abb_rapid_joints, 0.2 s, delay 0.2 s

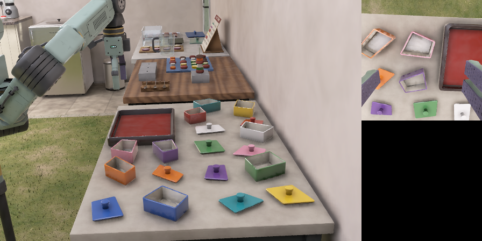R joints 58 119 -56 109 -50 107 -112, 572 53 1076, 0 0 -100, 4 100 0, 106. Torso joints 583. Base. Camera 662 -1219 1409, 8 93 -35, 99 -9 -4
MoveAbsJ [58.4,119.1,-56.4,109.2,-49.7,107.2,-111.8], vmax, fine, tool0;
g_MoveTo 106.1;
Set_torso [582.9];
Set_base [0.0,0.0,0.0];

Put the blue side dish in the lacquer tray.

MoveAbsJ [62.5,119.8,-57.1,108.7,-49.5,106.7,-93.6], vmax, fine, tool0;
g_MoveTo 48.3;
